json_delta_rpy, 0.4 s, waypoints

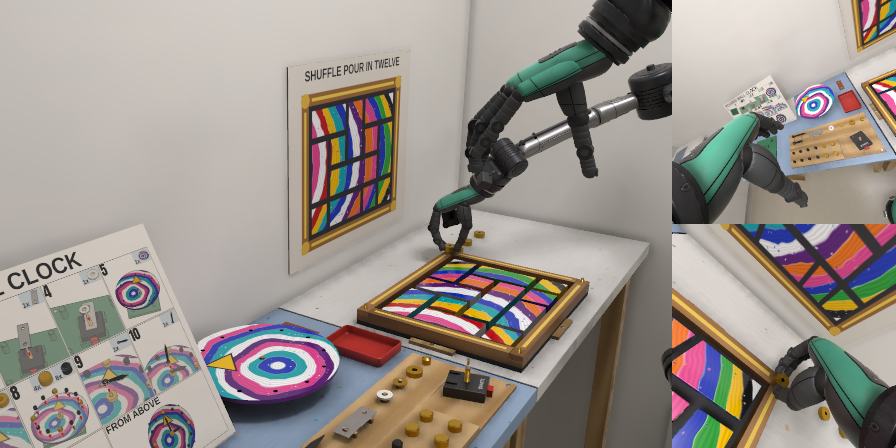R 539 -343 47, 0 0 -100, 98 -18 0, 16, tips 14 31 124, 23 60 125, 6 63 125, -10 43 56, -22 42 51. L 377 308 386, 0 0 -100, -100 0 0, 96, tips 15 12 123, 21 -106 124, 4 -106 125, -13 -107 122, -28 -104 102. Base. Camera 364 1119 574, 26 -91 -32, -96 -28 1

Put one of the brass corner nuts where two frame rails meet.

{"right": {"position": {"x": 2.1, "y": -1.6, "z": -0.3}, "rotation": {"roll": 0.1, "pitch": -0.2, "yaw": -46.7}, "grip": 0.02, "thumb": {"thumb_x": 2.9, "thumb_y": 21.5, "thumb_z": -7.7}, "index": {"index_x": -1.6, "index_y": -9.5, "index_z": -3.3}, "middle": {"middle_x": -0.6, "middle_y": -14.2, "middle_z": -6.5}, "ring": {"ring_x": -0.2, "ring_y": -0.1, "ring_z": -0.2}, "little": {"little_x": 0.3, "little_y": 0.0, "little_z": -0.1}}, "left": {"position": {"x": -0.4, "y": 0.2, "z": 0.1}, "rotation": {"roll": -0.1, "pitch": -0.1, "yaw": 0.0}}, "base": {"forward": -0.1, "left": 0.4, "turn_left": 0.0}}
